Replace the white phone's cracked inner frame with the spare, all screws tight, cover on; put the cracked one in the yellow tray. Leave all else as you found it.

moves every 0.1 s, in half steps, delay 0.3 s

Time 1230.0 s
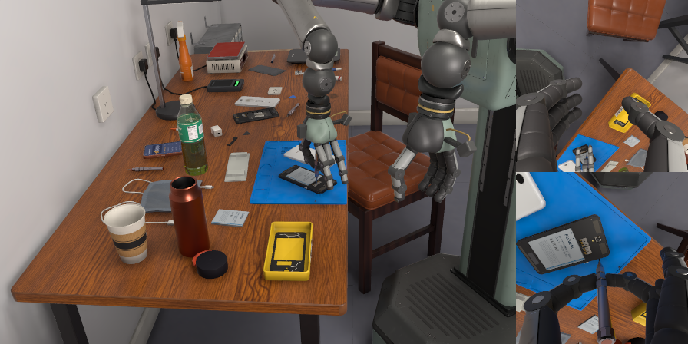C530 R522672548494600498536500407005t500487629i523581644m500510631r477581644e513571615 L563635465484598493411483459053t500536645i523466646m500466646r477466646e641552442

R499500497497522501500e504494489
hold
hold
R502502504500500500500
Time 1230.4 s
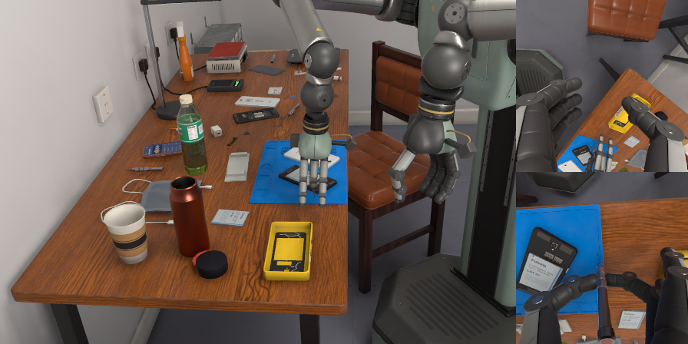C530 R521673541493600501487500401005t500487629i523581644m500510631r477581644e515570606 L563636465484598493411483459053t500536645i523466646m500466646r477466646e641552442

R504506505
R504506505
R502504504
hold
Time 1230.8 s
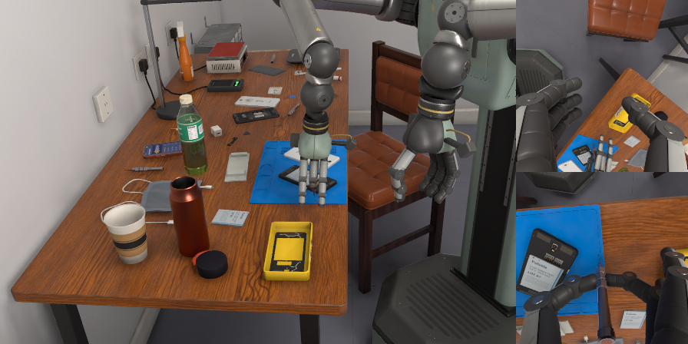C530 R521674541493600501487500401005t500487629i523581644m500510631r477581644e515571606 L563636464484598493411483458053t500536645i523466646m500466646r477466646e641552442

R501498505
R502496508
R501496510
R501498510
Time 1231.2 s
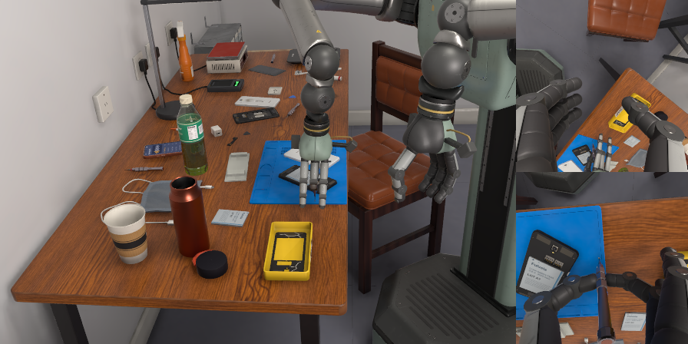C530 R521675541493600501487500401005t500487629i523581644m500510631r477581644e515571607 L563636464484598493411483458053t500536645i523466646m500466646r477466646e641552442

hold
R501502503
R500502500
R501502498
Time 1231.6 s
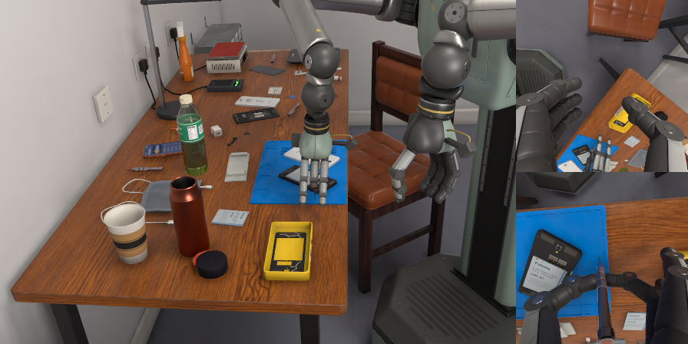C530 R521675543493600501487500401005t500487629i523581644m500510631r477581644e515571608 L563636464484598493411483459053t500536645i523466646m500466646r477466646e641552442

R501502498
R500502496
R500502496
hold
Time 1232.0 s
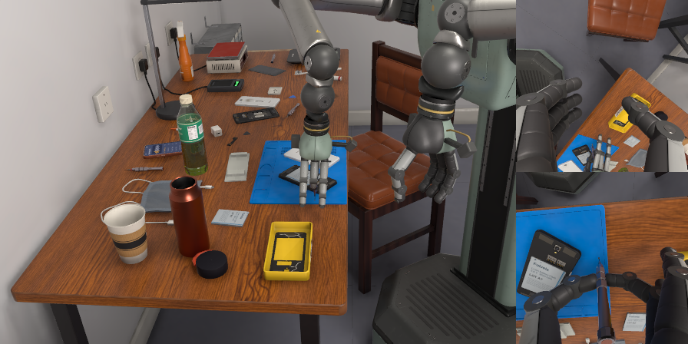C530 R521675542493600501487500401005t500487629i523581644m500510631r477581644e515572607 L563636464484598493411483458053t500536645i523466646m500466646r477466646e641552442

R501498498
R501498498500500500500
R502498501
hold
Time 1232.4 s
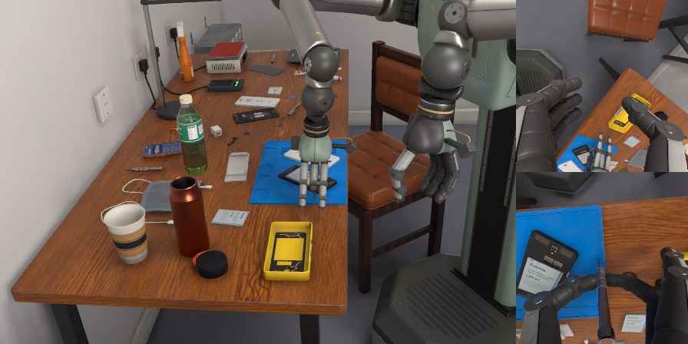C530 R521676541493600501487500401005t500487629i523581644m500510631r477581644e515572606 L563636464484598493411483458053t500536645i523466646m500466646r477466646e641552442

hold
hold
hold
hold
